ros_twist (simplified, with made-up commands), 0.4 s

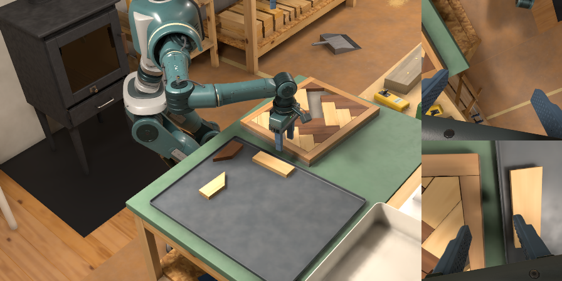R 346 -548 70, 0 1 -100, -69 -73 -1, 56. L 417 -6 300, 0 0 -100, 0 100 0, 110. Base. Camera 46 -1815 1125, 4 78 -62, 99 -12 -9

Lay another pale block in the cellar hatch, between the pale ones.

right_twist: {linear: {x: -0.079, y: -0.082, z: -0.029}, angular: {x: 0.00, y: -0.02, z: -0.22}}
right_gripper: {position: 0.056}
left_twist: {linear: {x: 0.000, y: 0.000, z: 0.000}, angular: {x: 0.00, y: 0.00, z: 0.00}}
left_gripper: {position: 0.110}
cmd_vel: {linear: {x: 0.000, y: 0.000}, angular: {z: 0.000}}
